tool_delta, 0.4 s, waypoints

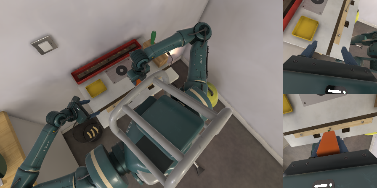R 14 732 365, -1 100 0, 79 0 61, 42. L -234 791 224, 48 74 46, 69 0 -72, 80. Base. Camera 884, 4 93 36, 100 -4 0

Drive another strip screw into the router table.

R502489480500500501490 L500500500500500500500 B500499500
